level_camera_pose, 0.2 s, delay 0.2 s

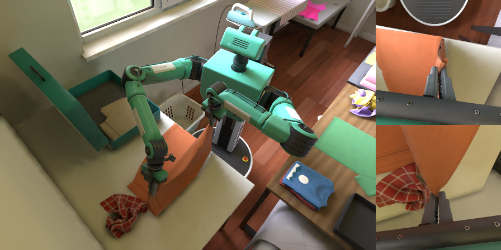R -103 978 423, -10 87 -49, 78 -24 -58, 4. L 163 886 746, 1 100 0, 72 -1 -69, 4. Base. Camera 1896, 4 77 63, 100 -5 0
R474744356490587451578476442004 L541721436501600500572499431004 B500500500

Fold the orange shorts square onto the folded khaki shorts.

R474745356491586450578475443002 L540722437501600499573499431005
